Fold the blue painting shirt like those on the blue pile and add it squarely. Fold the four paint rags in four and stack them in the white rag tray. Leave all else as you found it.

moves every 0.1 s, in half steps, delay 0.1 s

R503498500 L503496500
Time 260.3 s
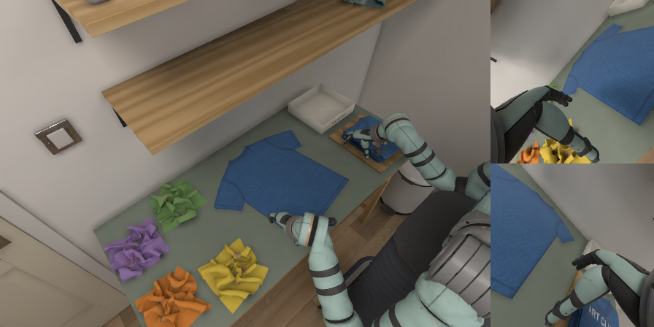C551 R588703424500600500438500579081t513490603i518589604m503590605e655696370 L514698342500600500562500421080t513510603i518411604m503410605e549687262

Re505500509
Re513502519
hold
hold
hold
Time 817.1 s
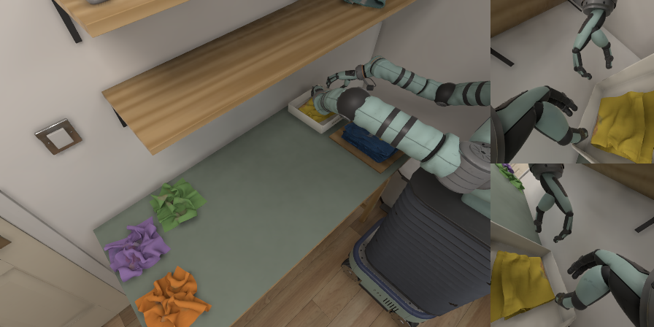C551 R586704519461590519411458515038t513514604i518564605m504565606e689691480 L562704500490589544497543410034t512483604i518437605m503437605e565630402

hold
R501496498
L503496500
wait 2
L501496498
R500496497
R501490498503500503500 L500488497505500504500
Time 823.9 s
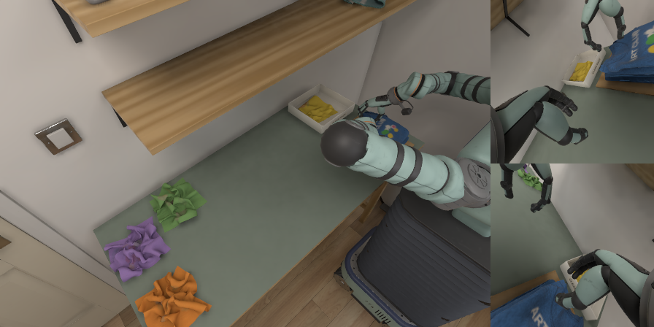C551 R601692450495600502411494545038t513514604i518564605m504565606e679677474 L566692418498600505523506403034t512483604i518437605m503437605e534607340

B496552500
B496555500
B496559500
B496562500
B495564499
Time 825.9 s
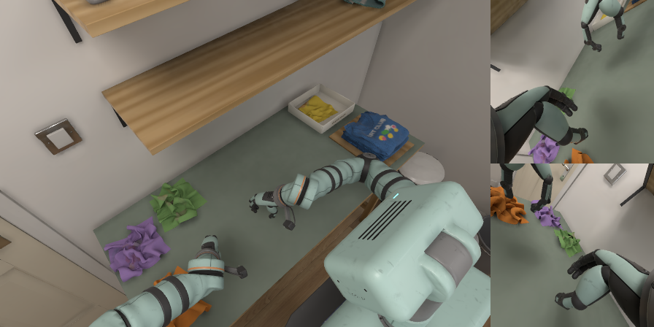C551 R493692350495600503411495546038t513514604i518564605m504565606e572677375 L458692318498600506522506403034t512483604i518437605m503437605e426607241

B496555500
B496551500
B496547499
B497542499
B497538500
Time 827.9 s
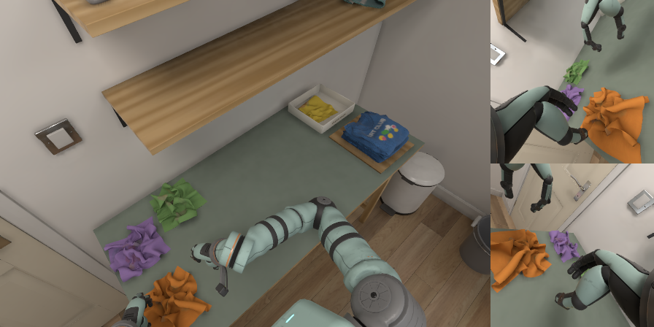C551 R457692318495600503411495546038t513514604i518564605m504565606e539677344 L422692286498600506522506403034t512483604i518437605m503437605e393607211

R495506493500496500500t500502500i500498500m500498499 L503508497t501498500i500502500
R490514487498492499500t500505500i500497500 L504518495498502499500t501494499i499504499m500503499
R483524480496488499500t500502500i500498500m500498500 L504530495496504499500t500499500i500501500m500501500
R479534475496484499500m500500501 L505540494497506500500t500494499i500504499m500503499
R478542474496482499500t500504500i500497500m500499500 L508546491497506500500t500500501i500501500m501500500
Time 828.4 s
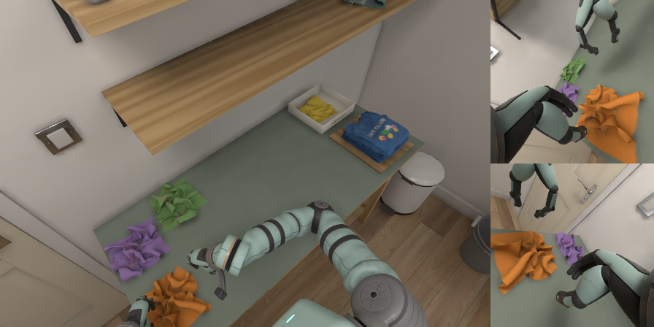C551 R454698314497600500407497538033t513516604i518562605m504563605e537681341 L423699285499600504519504402027t513480604i518440605m503439605e391612214

R479546472496480499500t500499500i501500500m500501500 L507550488496506499500t500495500i500504500m500502500
R483550473494478498500t500504500i500497500m500498500 L506552487496506499500t500503501i500498501m500500501
R488552477494480498500t500501500i500499500 L507552485496506499500e490534518
R494552479497488500500t500502500i500498500m500499500e503514490 L509552484m500499500e491540516
R498554480499494502500t500506499i500496499m500498499e508536475 L507552482e489546509
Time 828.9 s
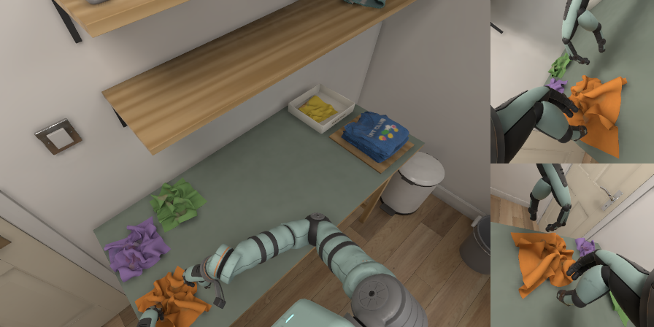C551 R449713307499600495402500521029t513519604i518559605m504561605e537688337 L424714281500600500514500401028t513481605i518440606m503440606e388622218

R500552482t500499500i500501500m500499500 L505546481
R501546483 L504538480
R505534488 L504530483
R505524491 L505520488
R504512495 L502508494
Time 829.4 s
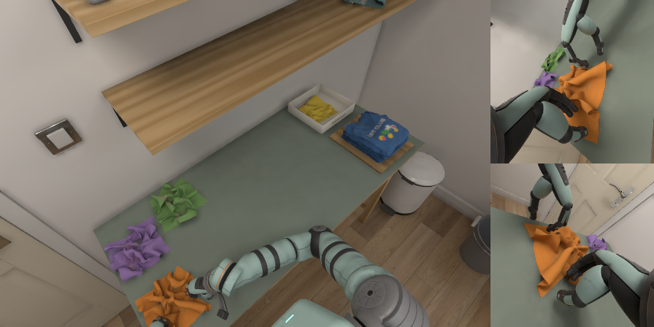C551 R449725303499600495402500520029t513519604i518560605m504560605e539697331 L425725277500600500514500401029t513481605i518440606m503440605e386632217

hold
L503498500
hold
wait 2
R501500498 L500498497
R501504498 L498500499
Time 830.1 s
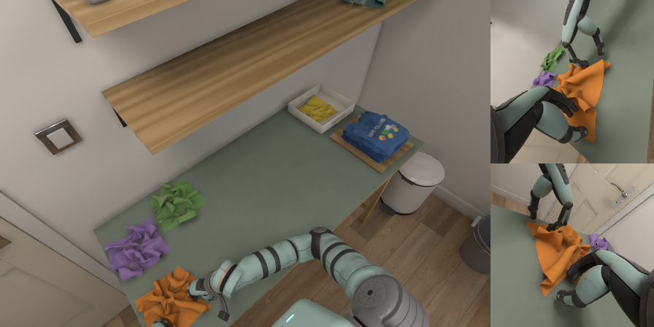C551 R449725303499600495402500520029t513518604i518560605m504560605e540697330 L425726277500600500514500401029t513481605i518440606m503440605e386633217

R501506498 L498502499
R501508498 L497502497
R501508498 L497502497
R500508497 L498504499
R501508496 L500506500
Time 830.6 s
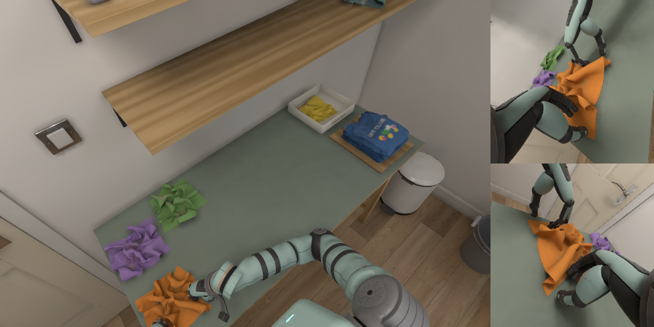C551 R449728303499600495402500520029t513518604i518560605m504560605e540698330 L424727277500600500514500401029t513481605i518440606m503440605e385634217

R501506493 L501506498
R501502490 L501506498
R499500489 L501506498
R499500486 L503506500
R499498486 L503506500
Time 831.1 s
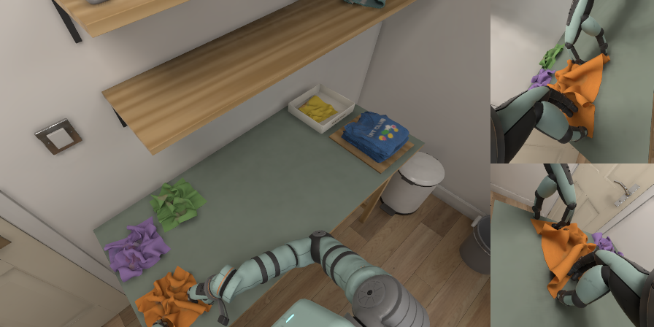C551 R449730301499600495402500520029t513518604i518560605m504560605e539699328 L424729277500600500514500401029t513481605i518440606m503440605e385636217

R501500490 L501504498
R501502496 L501504498
R501502498
R501504498 L501504498
hold
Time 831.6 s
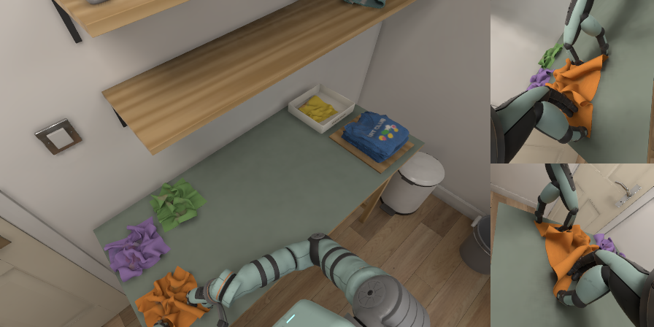C551 R448731299498600495402499520029t513518604i518560605m504560605e539700327 L424731277500600500514500401029t513481605i518440606m503440605e385637217

hold
Rt500504500i500496500m500496500 Lt500494500i500506500m500505500
R498502499 L502504501
Ri500495500 Li500506500m500505500
R497502500t500504500i500495500m500496500 L500504500t500493499i500507499m500505500
Rt500504500i500495500m500496501 L500504500i500507499m500505500
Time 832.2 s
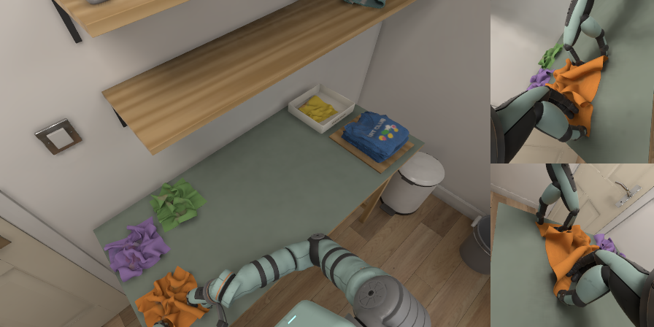C551 R448731299498600495402500520024t513519604i518556605m504557605e538700327 L424731277500600500514500401022t512479605i518443606m503445605e385637218

R497502500t500505500i500495500 L500504500i500507499m500505500
R497504500t500505500i500495500m500496500 L500504503t500495500i500506500m500505500
R499504502t500505500i500495500m500495500 Lt501500500i500505500m500505500
R499504502t500506500i500494500 Li500505500m500505500
Rt500502500i500494500m500496501 L500504503i500506500m500505500
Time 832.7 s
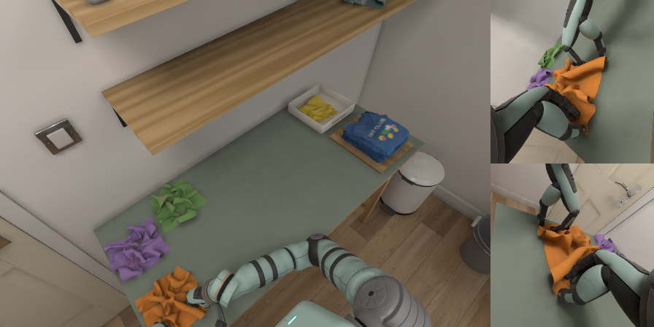C551 R447731299499600495402500520015t513522605i518549606m504550605e537700327 L424731277500600500514500401012t512477605i518452606m503452605e385637218

R499504502i500494499m500496500 Li500506500m500505500
Ri500493499m500495500 Lt500499500i500507499m500505500
R500504500i500494499m500495500 Li500507498m500505500
Rm500495500 Lt500497499i500503499m500501499
Ri500497499m500495500 Lt501492499i499504499m500501499
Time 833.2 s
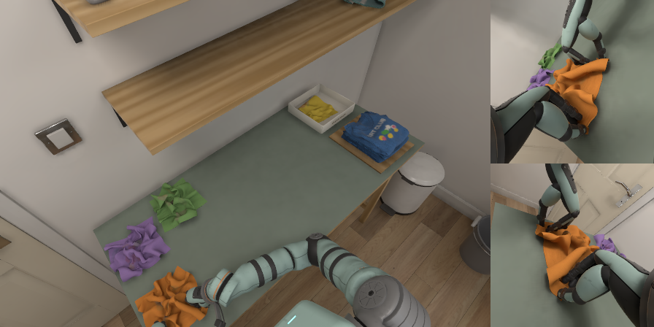C551 R447731299499600495402500520008t513521605i518540605m504543605e537700327 L424731278500600500514500401005t512477605i518460605m503460605e385637218

Rm500495500 Lt501488498i499505498m500502499
Rt500509499i499497499m500500499 Lt501486497i499506498m500503499
Rt501513497i499495498m500499499 Lm500503499
Rt501517496i499493497m500498499 Lt501490497i500504498m500503499
Rm500498499
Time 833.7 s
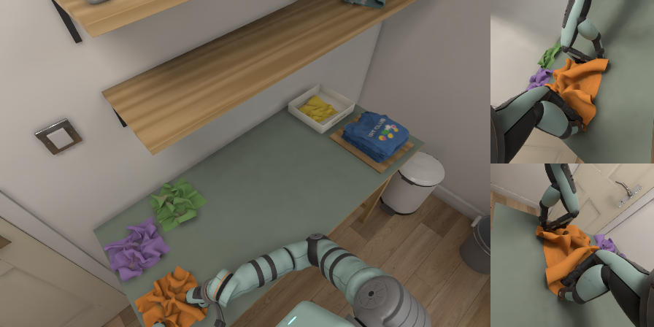C551 R447731299499600495402500520001t513525605i517537604m504539604e537700327 L424731278500600500514500401000t512471604i517464603m503461604e385637218

Rt501514496
Rt501514496m500499499 Lt501490497i499504498m501504499
R502500501 L500500500e502496507
R502494504 L499494502
R502484504 L500484503
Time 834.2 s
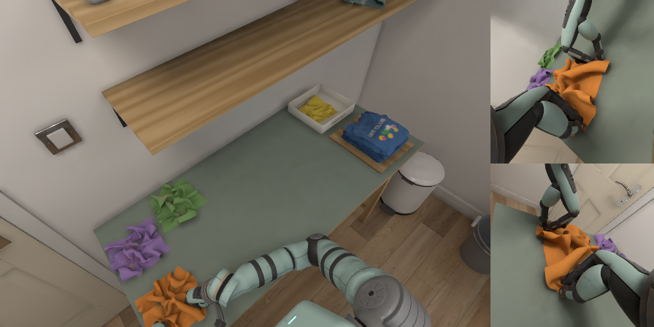C551 R447731300499600495402500520000t513526605i519536604m503538604e537699327 L424731278500600500514500401000t513471604i517464603m504461605e386636219

R503474505500500500500 L502474504
R505468507 L502468504i499505498
R506466508 L502466504
R506470505 L502470504
R503478505 L500478503
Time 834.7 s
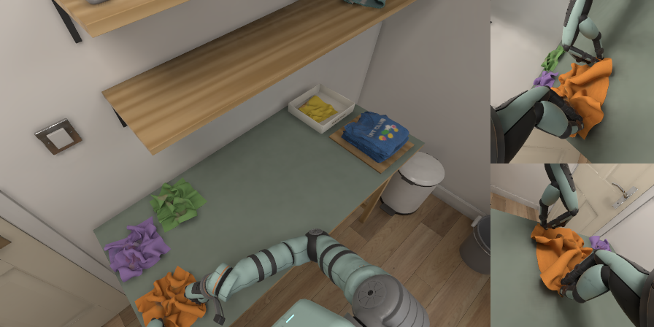C551 R447724302499600495402500520000t512527605i519537604m503539604e537696330 L423724279500600500514500401000t513470604i517463604m504461606e386630218

R502484504 L502484501
hold
hold
hold
R506486502 L500486503
